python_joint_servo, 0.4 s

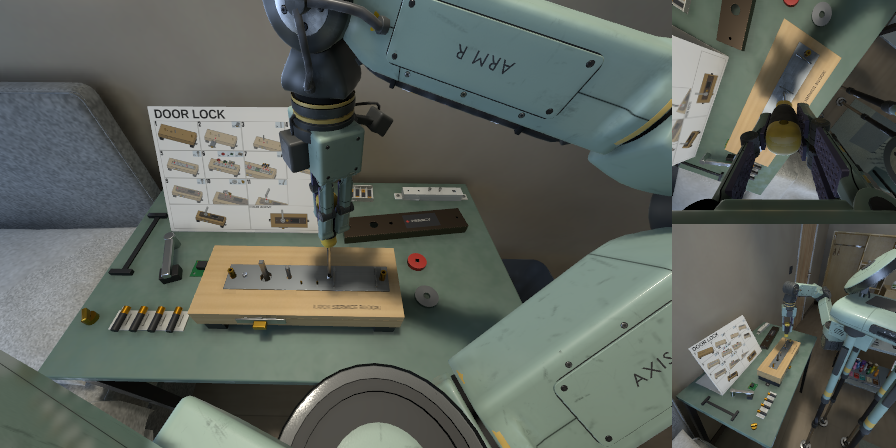R joints 46 117 -52 124 -45 101 132, 472 142 258, -1 0 -100, -64 -76 1, 31. Torso joints 609. Base. Head 22 48. Camera 229 29 537, 62 25 -74, 37 -93 0
arm.servo_j([0.810, 2.036, -0.911, 2.172, -0.794, 1.770, 2.307])
arm.gripper.move(0.031)
torso.move(0.609)
base.move(0.000, 0.000, 0.000)
head.move(0.383, 0.839)

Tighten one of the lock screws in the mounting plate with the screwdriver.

arm.servo_j([0.722, 1.953, -0.875, 2.160, -0.828, 1.869, 1.984])
arm.gripper.move(0.001)
head.move(0.380, 0.838)
